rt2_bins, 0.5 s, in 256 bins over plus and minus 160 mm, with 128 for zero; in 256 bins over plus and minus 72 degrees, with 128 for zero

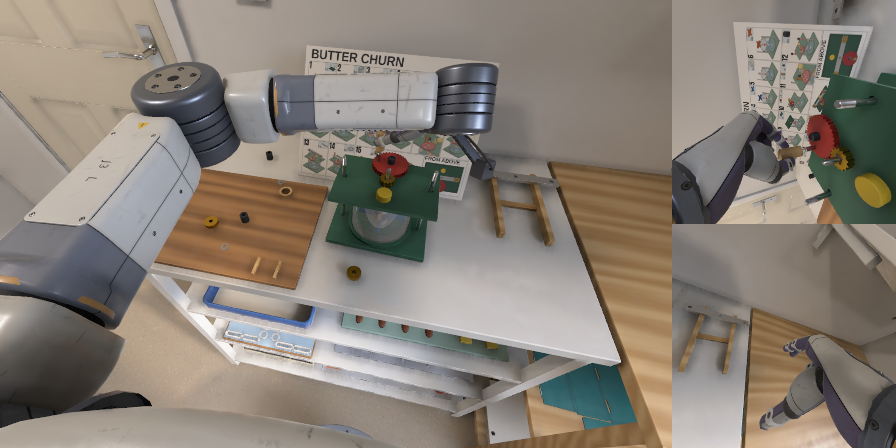R 530 -412 232, 0 0 -100, 89 -46 0, 96, tips 15 -13 123, 24 106 124, 6 106 125, -10 40 66, -21 39 60. L 612 28 202, 21 67 -71, -95 31 1, 5, tips 15 -34 124, 15 -62 126, 6 -45 63, -10 -43 57, -22 -42 51. Base. Head 12 51. Camera 125 16 528, 62 13 -77, 21 -98 0

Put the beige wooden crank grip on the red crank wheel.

0 128 128 128 128 128 128 0 128 128 128 128 128 128 128 128 128 128 128 128 128 128 128 128 128 115 126 127 127 255 128 128 128 128 128 128 128 128 128 128 128 128 128 128 128 128 128 128 128 128
